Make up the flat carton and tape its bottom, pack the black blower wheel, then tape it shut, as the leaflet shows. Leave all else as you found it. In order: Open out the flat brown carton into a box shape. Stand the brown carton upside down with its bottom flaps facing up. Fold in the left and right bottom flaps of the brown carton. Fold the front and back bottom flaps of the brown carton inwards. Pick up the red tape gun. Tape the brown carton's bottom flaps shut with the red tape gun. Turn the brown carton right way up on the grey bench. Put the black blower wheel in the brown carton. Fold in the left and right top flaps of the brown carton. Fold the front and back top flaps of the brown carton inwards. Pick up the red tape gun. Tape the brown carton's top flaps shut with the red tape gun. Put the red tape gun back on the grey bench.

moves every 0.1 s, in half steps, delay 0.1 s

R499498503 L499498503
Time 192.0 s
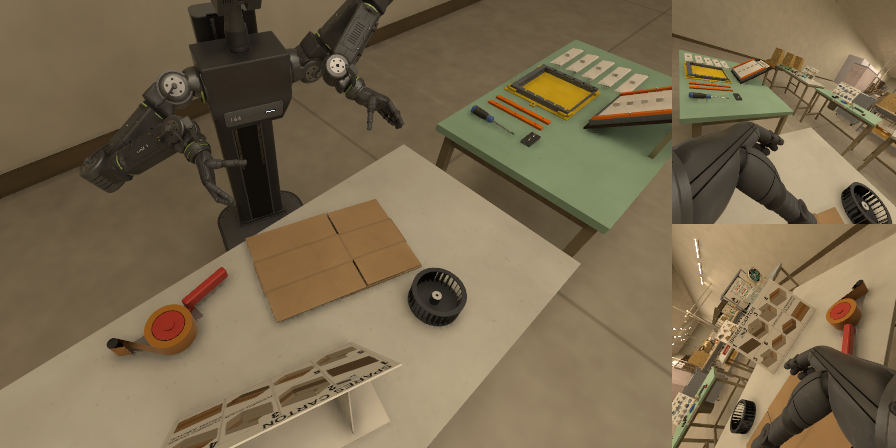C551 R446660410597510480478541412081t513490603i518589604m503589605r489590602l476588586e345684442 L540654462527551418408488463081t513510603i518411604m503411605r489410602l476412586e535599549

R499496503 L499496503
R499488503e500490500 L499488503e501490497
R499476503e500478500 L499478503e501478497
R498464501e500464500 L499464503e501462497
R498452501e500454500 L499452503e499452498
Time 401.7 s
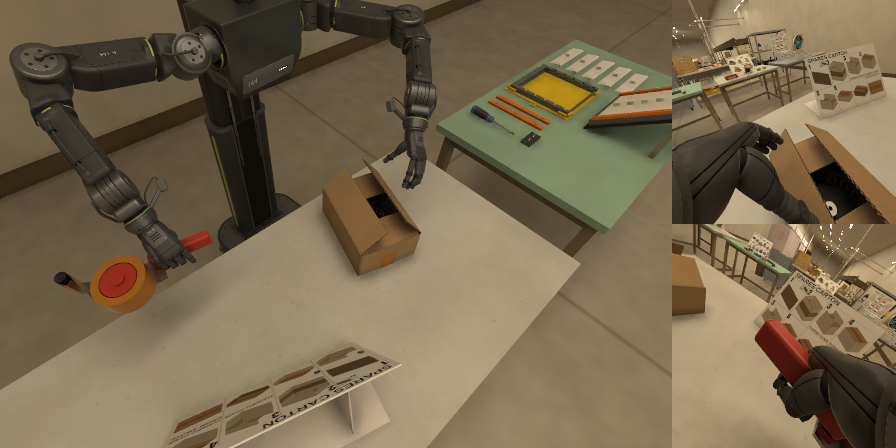C551 R422677366516598514567500426000t518548595i519552607m504525572r494523573l482532582e354604429 L546668430454587479459500591081t514511603i518410604m503409605r490408601l476410585e556620536

R512476507502506492500 L493496505498504494500t499497501i500504502m500501500r500505501l500503502
R536440510514520474500 L483492507495510486500t499492502i499506502m500502500r500504500
R559406513520532455500 L471486508493516478500t500498501i500502501m500503500
R577390513522540439500 L465484509491522472500e500478500
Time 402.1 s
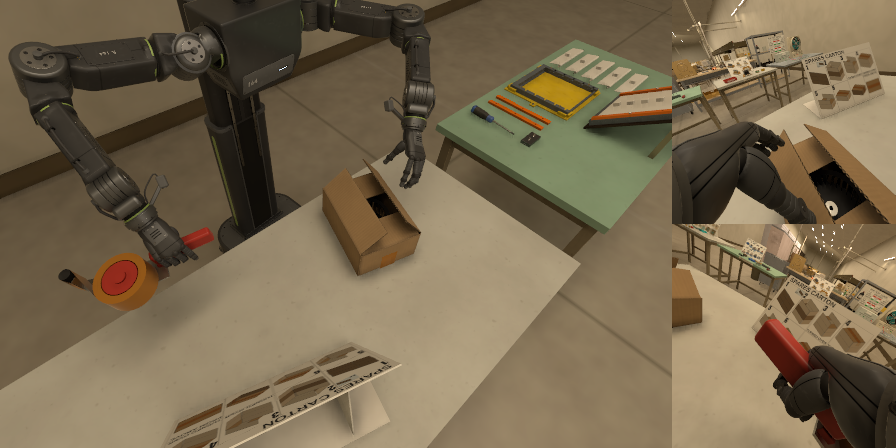C551 R424674366521597516564499423000t518548595i519552607m504525572r494523573l482532582e354604429 L545668430456588480460501592081t513508604i518414605m503411605r490412602l477413586e556619536

R591392513518542430500 L464482508489526469500e499474498
R602400511510542423500 L465486509489528466500t500501500e499478498
R614414507500538418500 L466486506489530466500
R622426504490534415500 L468488507491532465500
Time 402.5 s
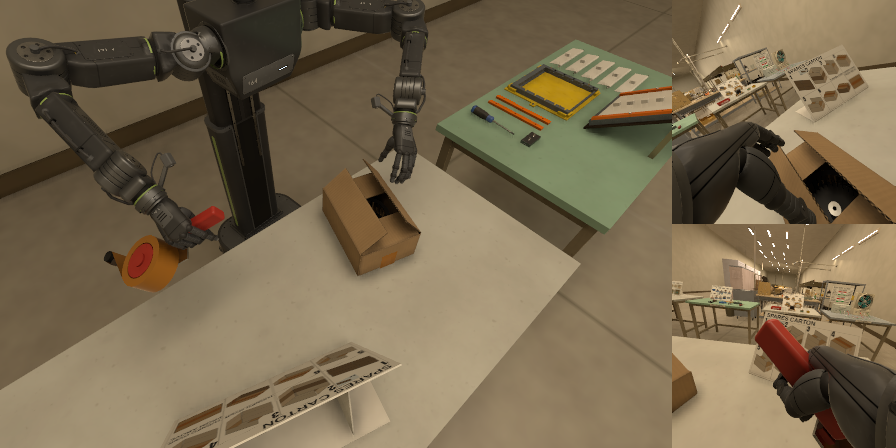C551 R441655368562577516540486409000t518548595i519552607m504524572r494523573l482532582e353603431 L539666431470593479476513596081t513508604i518413605m503413606r490413602l477414587e556616537

R630442503483530415500e533574449 L471488508488534465500
R634454501477526414500 L474492508488534465500
R640466499472522417500 L477494509489536466500
R644474498470516421500 L478496507491538465500
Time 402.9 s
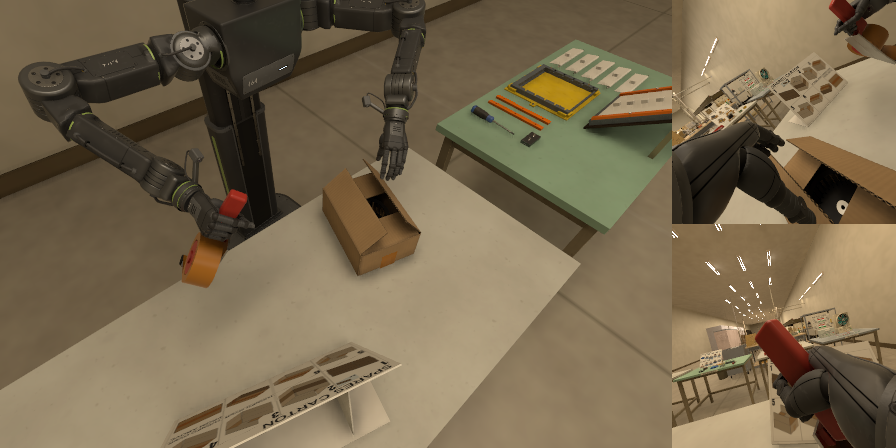C551 R460646367589545501517468407000t518548595i519552607m504524572r494523573l483532582e357612425 L536664432483596478494521598081t513508604i518413605m503413606r490413602l477414587e556614537

R650480499469510427500t500511491i499491498l502499498 L480498506492538467500
R653486500470506431500 L481500508492540467500
R654488502470502438500t500510490 L483502507492540467500
R654490502472498444500i499490497 L484502508493542468500
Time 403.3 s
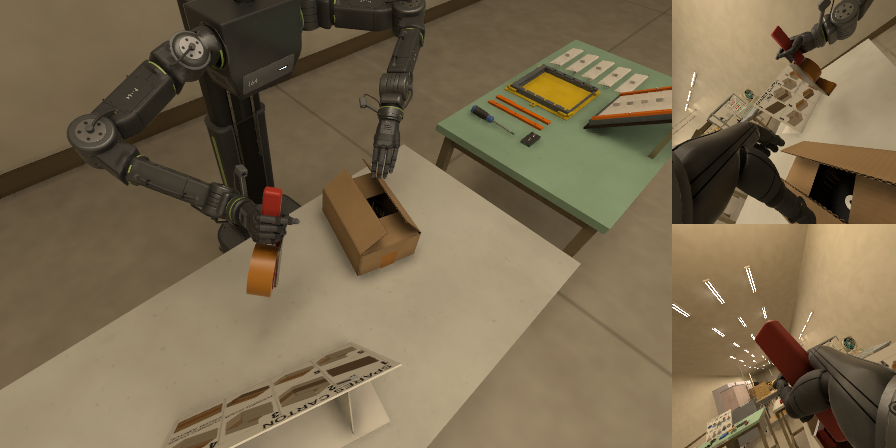C551 R487641365600500490491451413000t518548595i519552607m504524572r494522572l483531580e375633413 L533664432499597475522525594081t513508604i518413605m503413606r490413602l477414587e556613537

R653486504476494454500t500510490l501500498 L485504506493542468500
R654486506480492460500 L486504507494544470500
R655482511487488470500 L486506505497544471500
R657476514494486480500 L487506506498546472500
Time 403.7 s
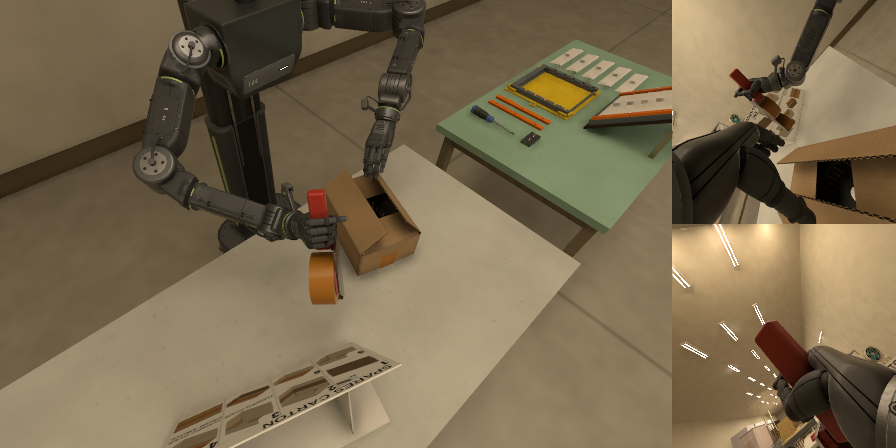C551 R511639364596472495480444420000t518547593i519550606m504524571r494522572l483531579e403651410 L531665433509595471548522585081t513508604i518413605m503413606r490413602l477414587e556614536

R655468518500484490500 L486508505498546472500e496518483
R652462520507484500500e658472525 L486508505496548473500e496520483
R647454523517484510500e637462527 L485508506498550475500
R643446526525486519500t500510491e622450526 L486508505499550477500
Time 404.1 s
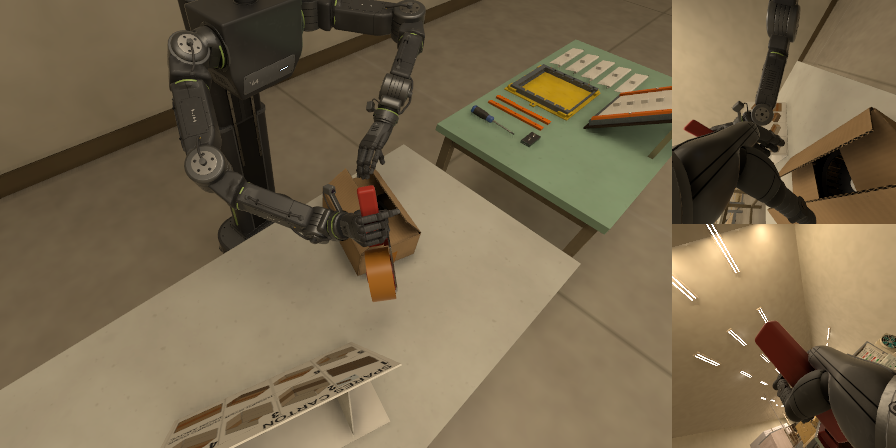C551 R535634366594466504484446417000t518547593i519550607m504524571r494522571l483531579e430652413 L530666433516593466571513569081t513508604i518413605m503413606r490413602l477414587e556616534

R640438531534488528500i499491497l501500499e603448527 L485510506500550478500
R636432533542492537500t500509490e595448529 L485512503501550480500
R612436533538492535500l502500498 L487508502501542484500
R571456529i499491498 L491504501502528489500
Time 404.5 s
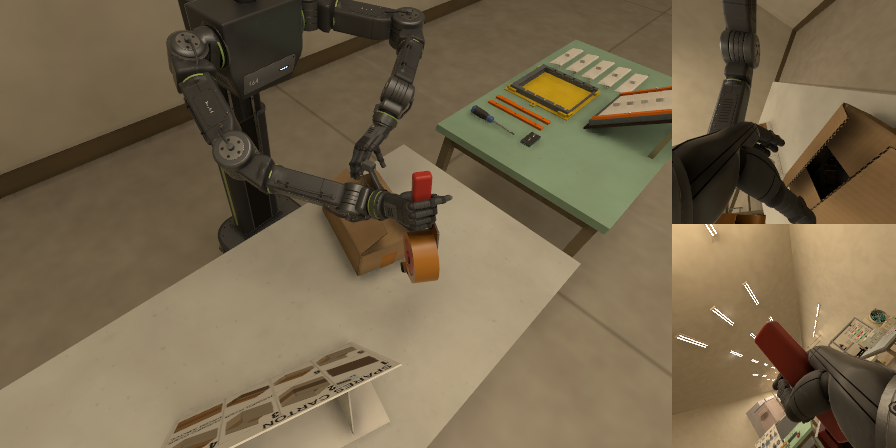C551 R558626369597478504495462408000t518547592i520550606m504524571r494522572l482531578e447644417 L528668433517591462588504547081t513508604i518413605m503413606r490413602l476414587e555620531

R534476521t500509491
R508490512503498508500
R499494506
R496496505499500503500
